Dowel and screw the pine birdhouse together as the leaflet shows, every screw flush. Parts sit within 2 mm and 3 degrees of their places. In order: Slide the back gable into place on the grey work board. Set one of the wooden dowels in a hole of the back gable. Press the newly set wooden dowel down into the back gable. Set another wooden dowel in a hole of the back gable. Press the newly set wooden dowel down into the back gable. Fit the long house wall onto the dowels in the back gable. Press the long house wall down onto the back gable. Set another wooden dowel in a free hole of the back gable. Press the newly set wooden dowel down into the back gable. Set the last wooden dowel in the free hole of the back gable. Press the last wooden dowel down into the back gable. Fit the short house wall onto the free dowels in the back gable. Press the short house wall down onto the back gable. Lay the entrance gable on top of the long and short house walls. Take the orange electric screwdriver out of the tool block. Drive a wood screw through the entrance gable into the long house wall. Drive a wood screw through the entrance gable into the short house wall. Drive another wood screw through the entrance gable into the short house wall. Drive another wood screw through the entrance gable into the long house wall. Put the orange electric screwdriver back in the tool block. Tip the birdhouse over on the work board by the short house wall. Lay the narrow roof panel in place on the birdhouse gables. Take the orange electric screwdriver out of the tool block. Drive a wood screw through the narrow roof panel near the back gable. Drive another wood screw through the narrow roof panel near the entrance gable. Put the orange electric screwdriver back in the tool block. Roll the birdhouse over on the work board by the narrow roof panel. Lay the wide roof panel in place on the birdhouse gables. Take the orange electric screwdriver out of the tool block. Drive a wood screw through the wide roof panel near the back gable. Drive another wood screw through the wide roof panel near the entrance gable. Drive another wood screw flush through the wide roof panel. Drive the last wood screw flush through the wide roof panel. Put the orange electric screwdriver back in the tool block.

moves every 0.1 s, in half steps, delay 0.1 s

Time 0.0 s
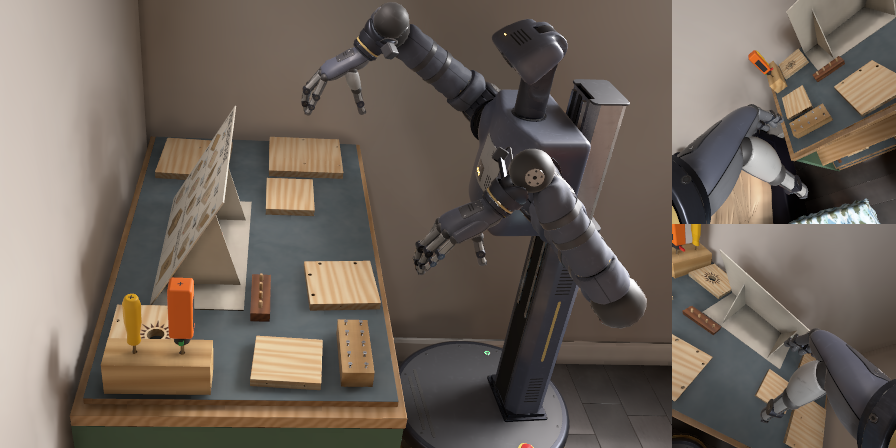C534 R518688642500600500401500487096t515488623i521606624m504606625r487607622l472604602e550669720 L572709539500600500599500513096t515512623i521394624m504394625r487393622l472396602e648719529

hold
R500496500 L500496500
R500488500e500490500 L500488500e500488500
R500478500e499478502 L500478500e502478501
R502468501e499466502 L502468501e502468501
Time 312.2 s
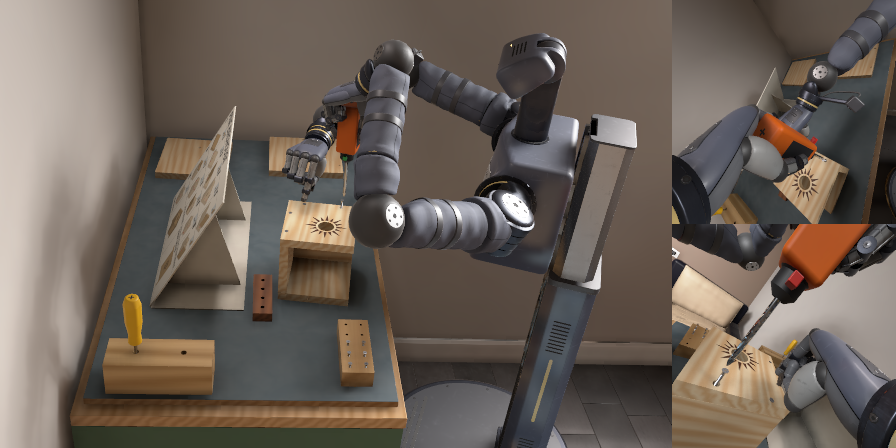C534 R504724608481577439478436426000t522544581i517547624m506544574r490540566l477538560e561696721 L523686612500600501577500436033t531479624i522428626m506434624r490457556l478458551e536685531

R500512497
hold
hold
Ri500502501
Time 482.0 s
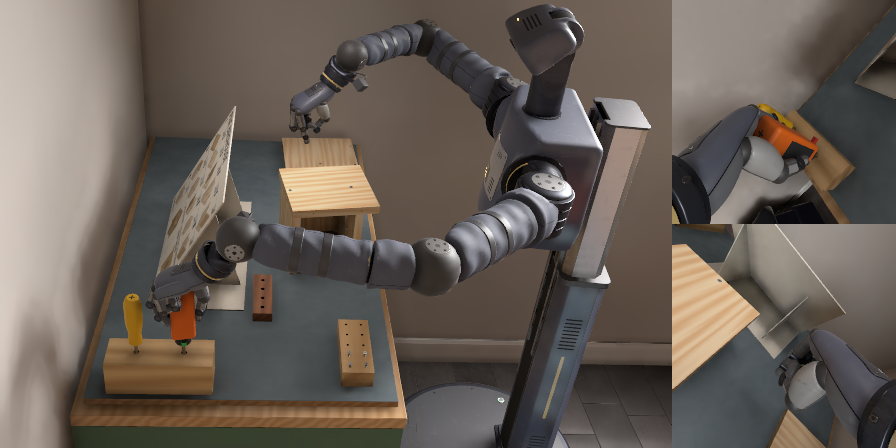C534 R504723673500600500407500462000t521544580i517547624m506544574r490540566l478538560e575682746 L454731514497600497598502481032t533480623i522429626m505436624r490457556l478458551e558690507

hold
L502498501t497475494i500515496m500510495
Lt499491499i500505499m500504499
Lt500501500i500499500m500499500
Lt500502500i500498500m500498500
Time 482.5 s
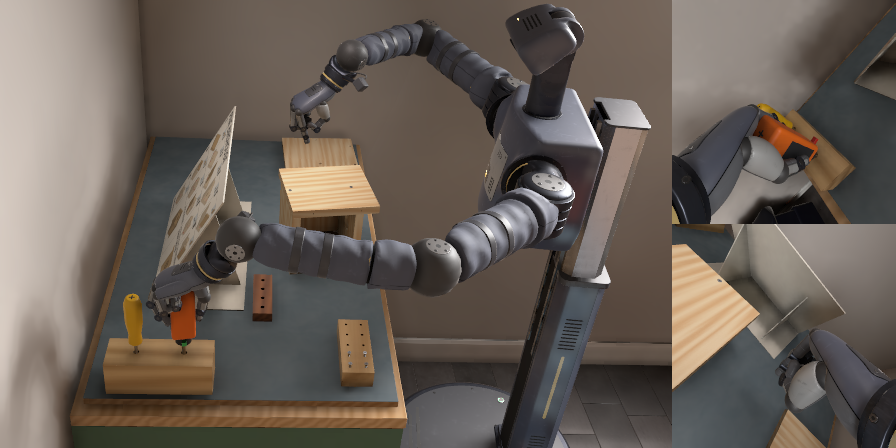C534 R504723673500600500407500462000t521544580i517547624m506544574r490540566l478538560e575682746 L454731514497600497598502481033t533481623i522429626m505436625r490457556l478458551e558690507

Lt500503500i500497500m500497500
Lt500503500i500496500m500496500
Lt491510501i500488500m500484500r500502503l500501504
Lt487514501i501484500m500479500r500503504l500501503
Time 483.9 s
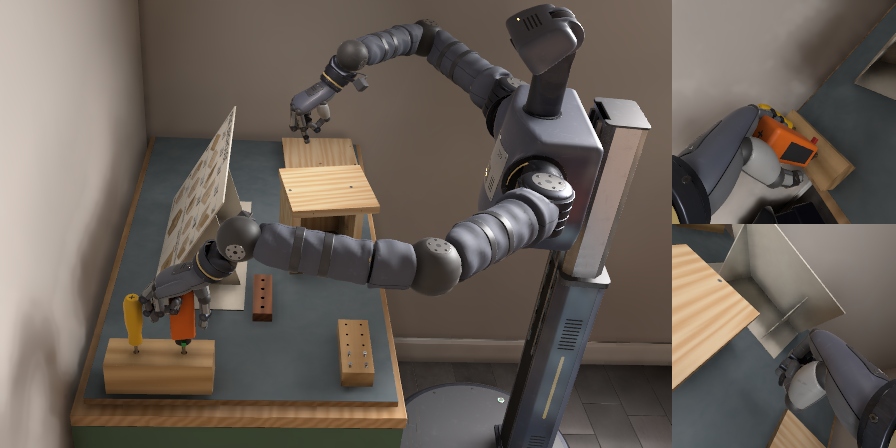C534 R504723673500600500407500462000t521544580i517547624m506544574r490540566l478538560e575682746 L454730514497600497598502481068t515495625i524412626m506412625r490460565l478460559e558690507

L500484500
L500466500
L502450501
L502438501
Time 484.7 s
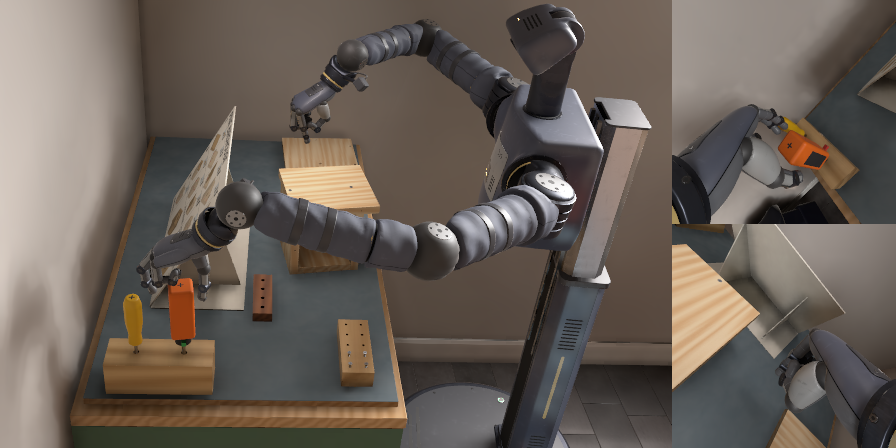C534 R504723673500600500407500462000t521544580i517547624m506544574r490540566l478538560e575682746 L454713514497600497598502481068t515495625i524412626m506412625r490460566l479461560e556683509

L500480500
L500494500
hold
hold
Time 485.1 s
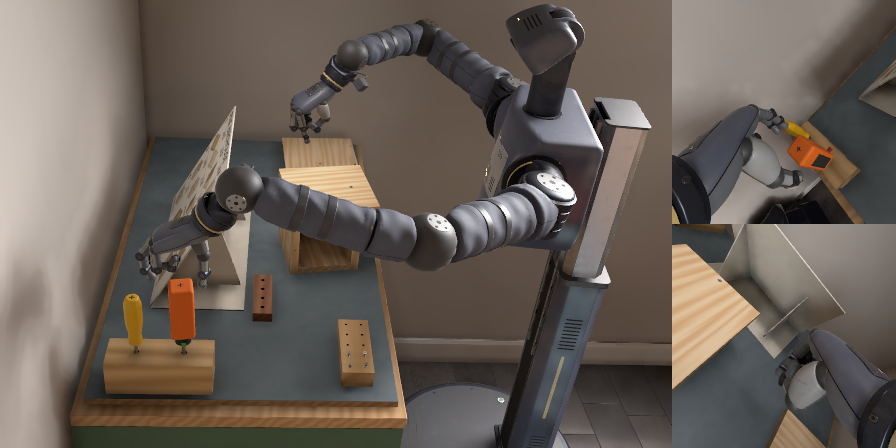C534 R504723673500600500407500462000t521544580i517547624m506544574r490540566l478538560e575682746 L454708514497600497598502481068t515495625i524412626m506412625r490460566l479461560e555681511

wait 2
R500496500e500490500 L502496501e504490498
R500484500e500478500 L500486500e503478500
R500470500e500466500 L501470498e499468502
R502456501e500462500 L502456501e498462503
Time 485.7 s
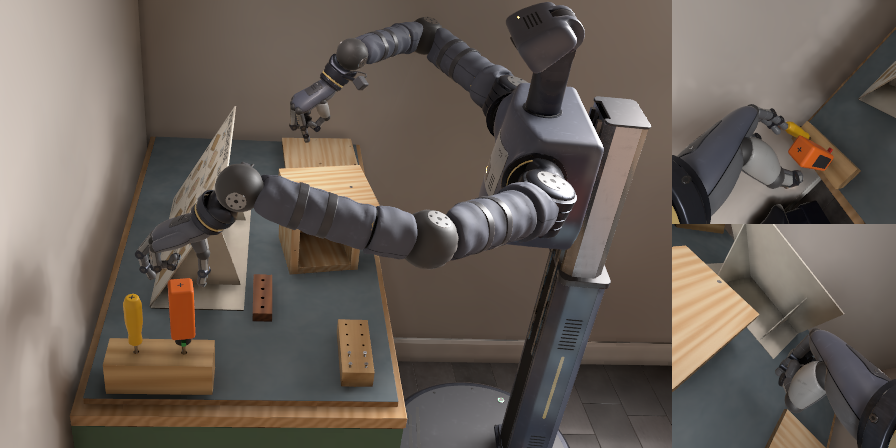C534 R504721673500600500407500463000t521544580i517547624m506544574r490540566l478538560e576680746 L454706514497600497598502481068t515495625i524412626m506412625r490460566l479461560e555678511

R502452501e500460500 L502452501e498458503
R500458500e498462499 L500458500e499460502
R500460500e498462499 L500460500e499462502
R500464500e500464500 L500464500e500464500
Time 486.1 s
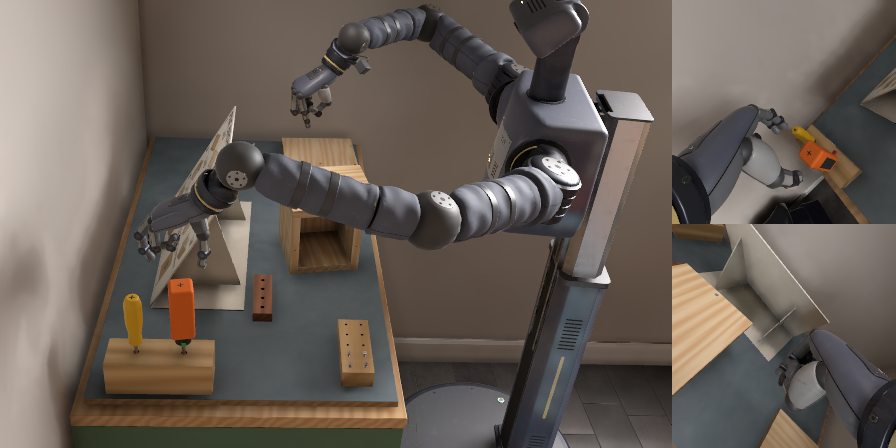C534 R504710673500600500407500462000t521544580i517547624m506544574r490540566l478538560e576669746 L454695514497600497598502481068t515495625i524412626m506412625r490460566l479461560e555667511

R500466500e500466500 L500466500e500466500
R500468500e500466500 L500468500e500466500
R500468500e500466500 L500468500e500466500
R500466500e500466500 L500466500e500466500
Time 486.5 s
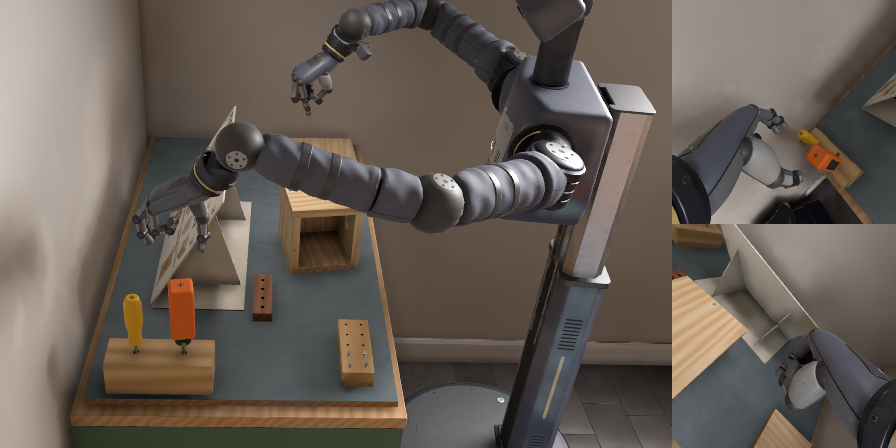C534 R504703673500600500407500462000t521544580i517547624m506544574r490540566l478538560e576663746 L454689514497600497598502481068t515495625i524412626m506412625r490460566l479461560e555662511

R500470500e500468500 L500470500e501468498
R501482498e499474502 L502482501e501476496
hold
hold
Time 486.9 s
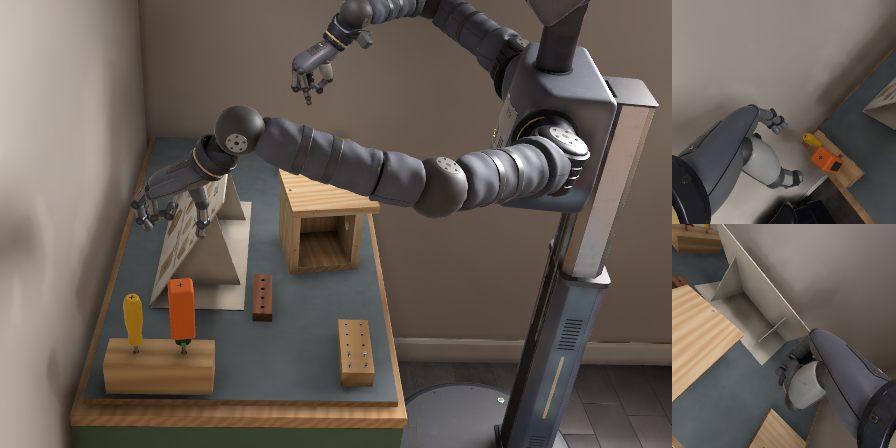C534 R504697673500600500407500462000t521544580i517547624m506544574r490540566l478538560e575656746 L454682514497600497598502481068t515495625i524412626m506412625r490460566l479461560e555655511

hold
R499498502
L500498500
Li500499500
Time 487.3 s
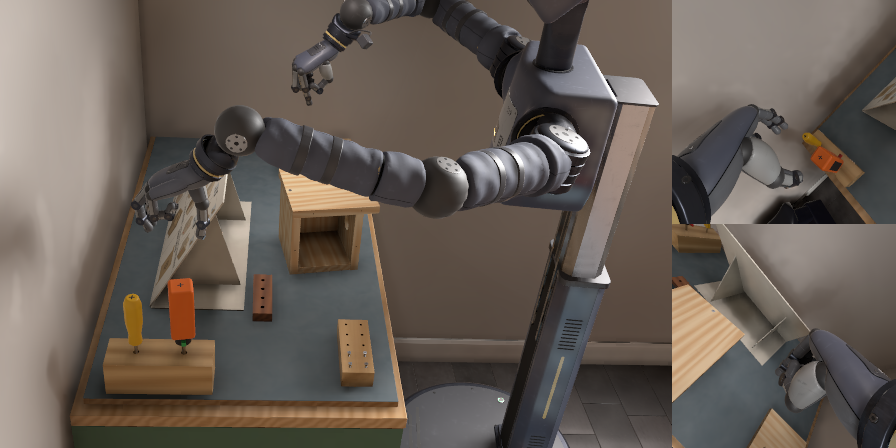C534 R504698673500600500407500462000t521544580i517547624m506544574r490540566l478538560e576656746 L454683514497600497598502481068t515495625i524412626m506412625r490460566l479461560e555655511

Lt500504500i499494500m499496500r499500504l500501502
Lt500511500i498488500m499490501r499498527l501502516
Lt500515499i497488500m498485501r497470552l498488540
Lt500513498i498489498m498486500r495440550l494456546
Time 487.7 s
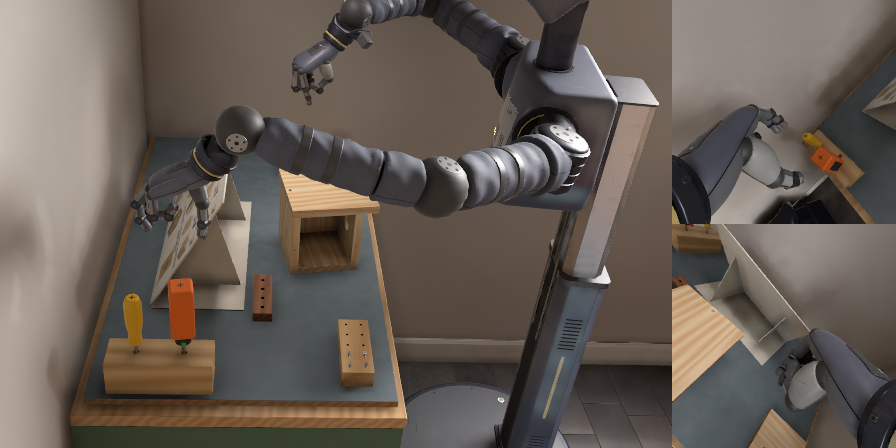C534 R504698673500600500407500462000t521544580i517547624m506544574r490540566l478538560e576656746 L454683514497600497598502481077t515499625i523405626m506408626r490461573l479463564e555655511

Lr498441529l492437527
Lr500459505l493448505
Lr502483498l499475495
Ll501491497
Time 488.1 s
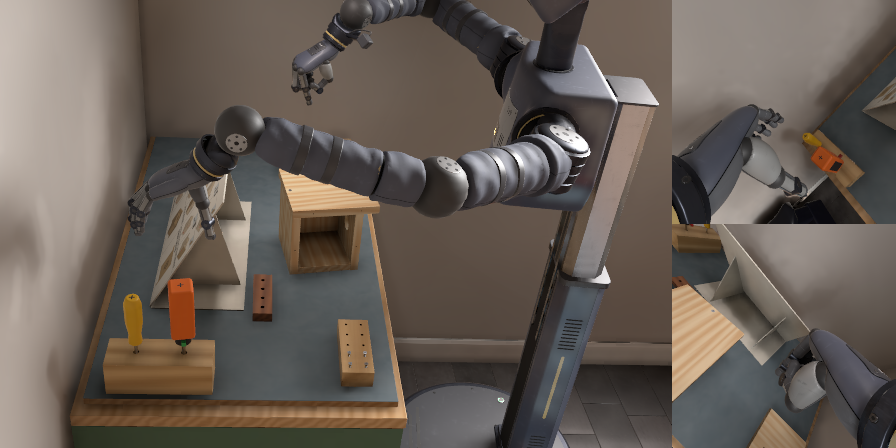C534 R504698673500600500407500462000t521544580i517547624m506544574r490540566l478538560e576656746 L454683514497600497598502481096t515512623i521395624m504394626r487401623l472407607e555655511

Ll501496498
Lr500499500l500496498
Lt500496501i500503501m500501500r500501500l500502501
L512506511505504504500t500484502i500515502m500510500r500510500l500508504
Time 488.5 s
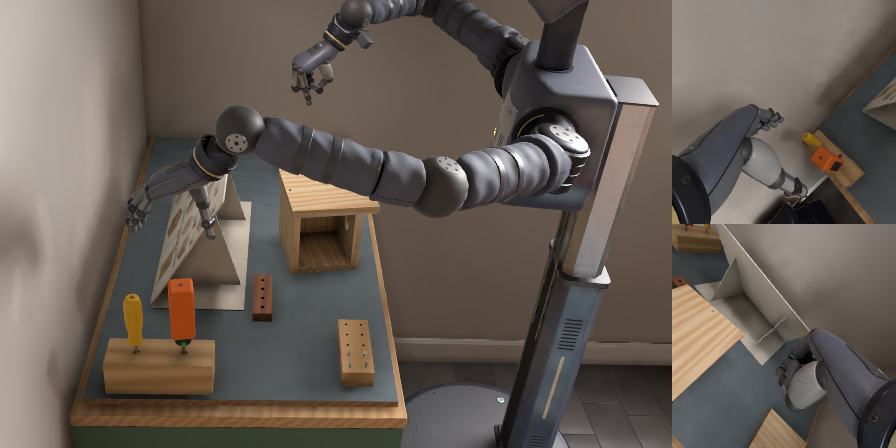C534 R504698673500600500407500462000t521544580i517547624m506544574r490540566l478538560e576656746 L454683514497600497598502481096t515512623i521395624m504394626r488394622l472398603e555655511

L526514526509512509500t500483502i500517502m500511500r500512500
L544524542515518516500t500486501m500511500r500511500l500508504
L559532555522522521500t500490500i500510500m500511500r500511500l500510502
L569538565525526523500t500490500i500509500m500512500r500512500l500511502
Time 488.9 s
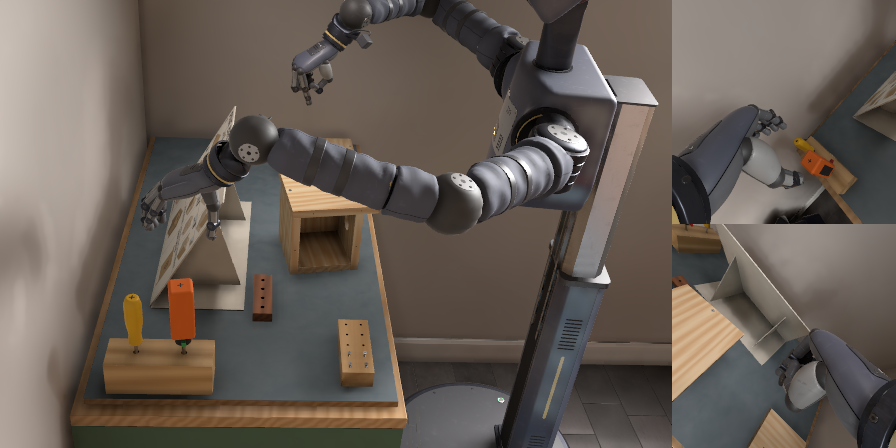C534 R503698673500600500407500462000t521544580i517547624m506544574r490540566l478538560e576656746 L459686520491599504596510473073t515496625i521411626m504405626r488405622l472406608e563660503

L573542573528530526500t500489500i500509500m500512500r500511500l500507501
L574542576528532526500t500496500i500504500m500512500r500511500l500505500
L572542574528530526500t500498500i500505500m500505500r500505500l500504500
L570544573528530526500t500502500i500501500r500504500l500504500
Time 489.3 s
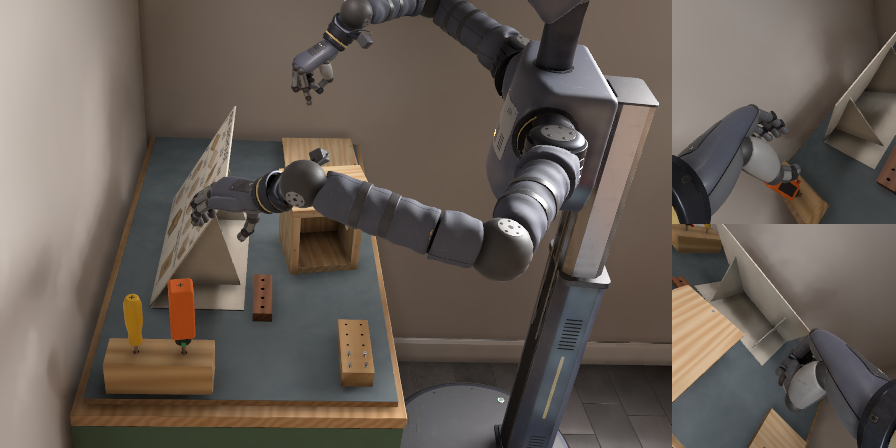C534 R504698673500600500407500462000t521544580i517547624m506544574r490540566l478538560e576656746 L474695536476593526584534458050t515485625i521420626m504419626r488418622l472417609e581670491

L572546572528530526500t500491499i500507499m500501499
L557536558524524522500t500497500i500501500m500502500
L535524537517516515500t501489498i500507499m500505499
L524518528512512511500t500502500i500498500m500501500
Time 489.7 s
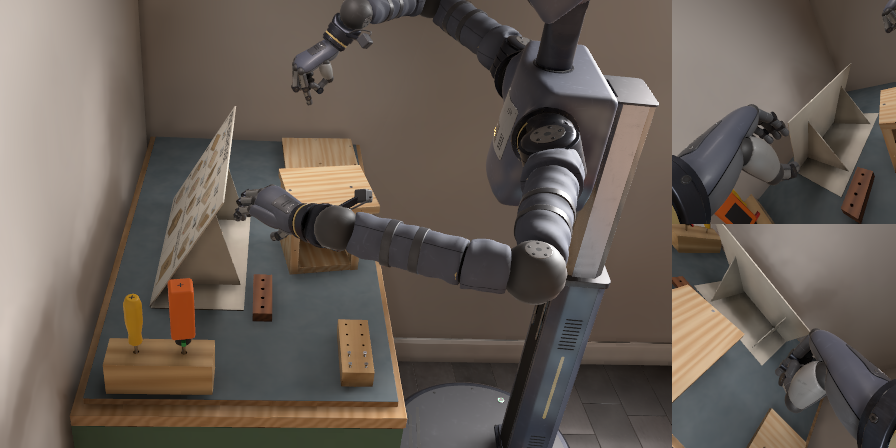C534 R504698673500600500407500462000t521544580i517547624m506544574r490540566l478538560e576656746 L489703552467581549566557451042t515481624i521425625m504422625r488422622l472421609e592675487

L523518526510510510500
L523516526510510507500
L523516526510512507500
L526516529510512510500
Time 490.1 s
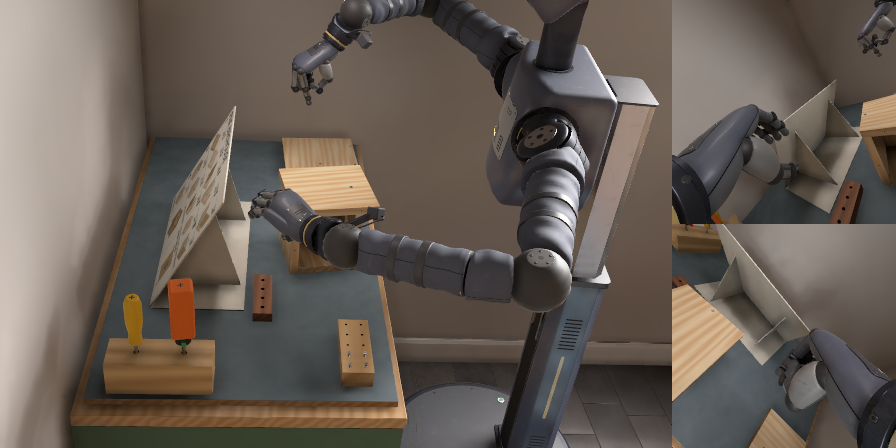C534 R504698673500600500407500462000t521544580i517547624m506544574r490540566l478538560e576656746 L494707558466574558558565451043t515482624i521424625m504423625r488422622l472421609e595678486

L528518530512512511500
L529520528512512511500
L529520528510512510500
L533522533512514511500
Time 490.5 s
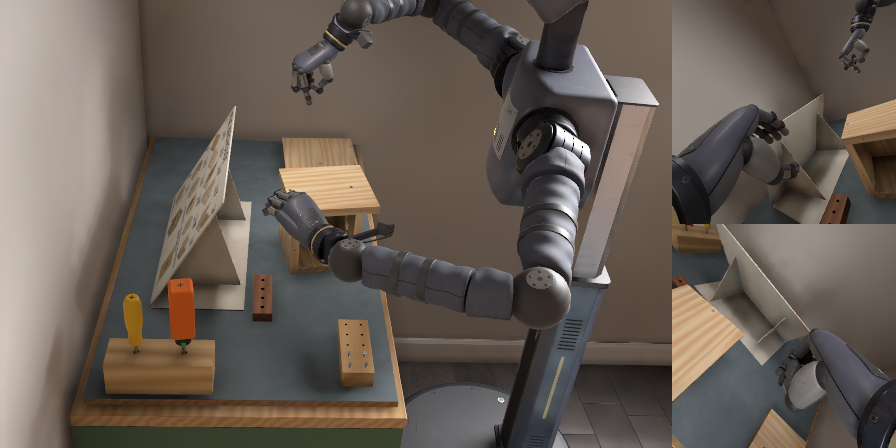C534 R504698673500600500407500462000t521544580i517547624m506544574r490540566l478538560e576656746 L500710565466566567548574452044t515483624i521423625m504423625r488422622l472421609e597689488

L547532551519520518500e519600536
L561542566525526523500e527634559
L566546572527530524500e529640580
L565546574526528526500e524626594
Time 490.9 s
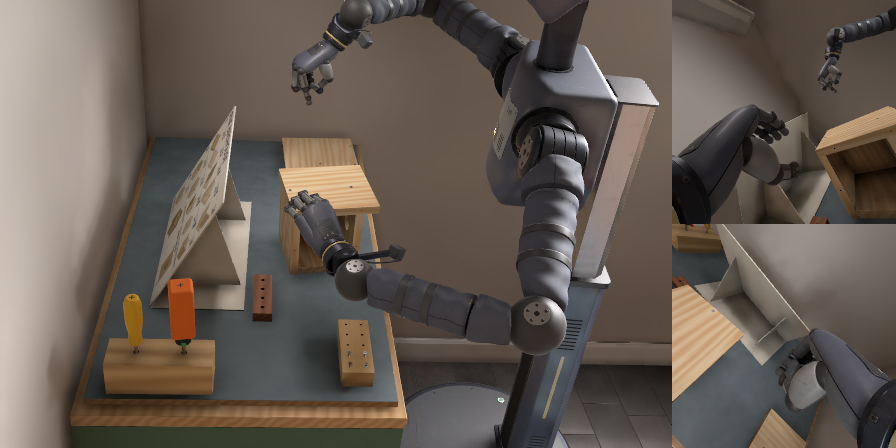C534 R504698673500600500407500462000t521544580i517547624m506544574r490540566l478538560e576656746 L510716576469551580530585457044t515483624i521423625m504423625r488422622l472421609e602710496

L552542572522524521500e516604593
L536534566517518515500e506580588
L515526555509510509500e498554570
L498516543e494534550
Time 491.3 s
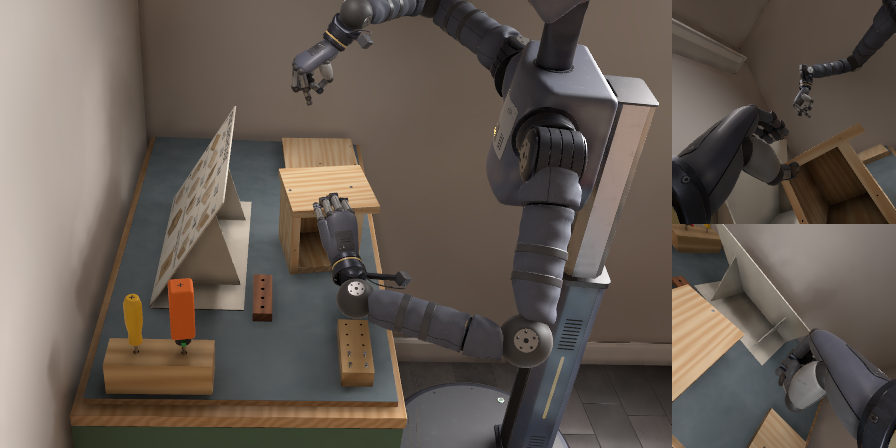C534 R504698673500600500407500462000t521544580i517547624m506544574r490540566l478538560e576656746 L522725594478531593508595470044t515483624i521423625m504423625r488422622l472421609e606736519

L494506523e492516524
Le496504505
L501500498
hold
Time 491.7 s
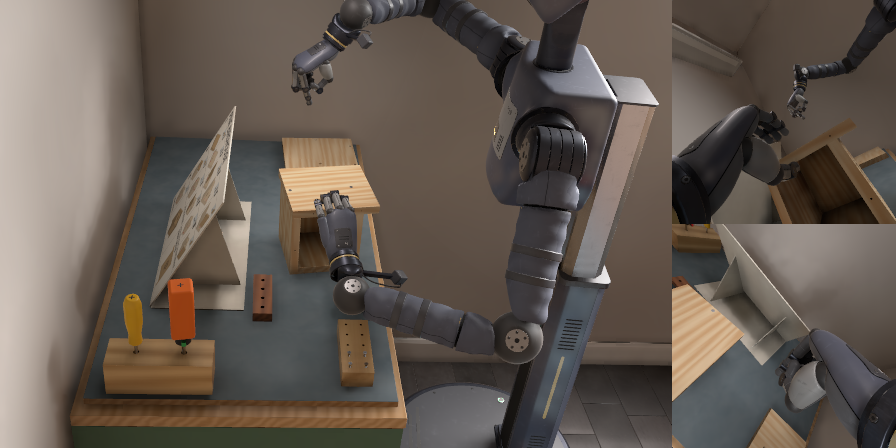C534 R504698673500600500407500462000t521544580i517547624m506544574r490540566l478538560e576656746 L522727598479531593507595470044t515483624i521423625m504423625r488422622l472421609e605738522

L500500503
L495504516
L492510531
L490512537
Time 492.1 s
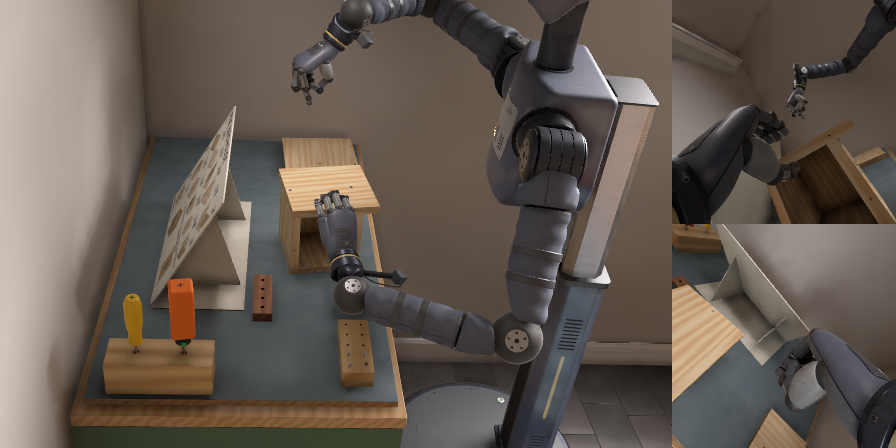C534 R504698673500600500407500462000t521544580i517547624m506544574r490540566l478538560e576656746 L521727599479531593507595470044t515483624i521423625m504423625r488422622l472421609e604738523

L491512536
L493512534
L494510528
L498504516
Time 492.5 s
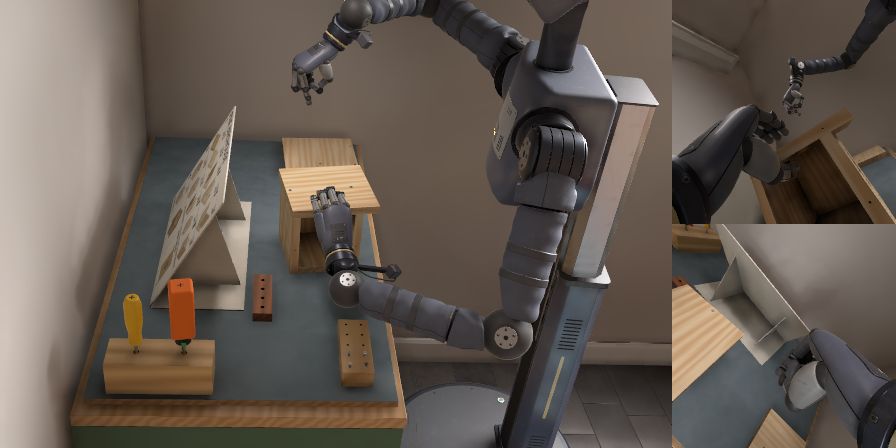C534 R504698673500600500407500463000t521544580i517547624m506544574r490540566l478538560e576656746 L519730608479531593507595470044t515483624i521423625m504423625r488422622l472421609e601741529

L499502504
hold
hold
hold
hold
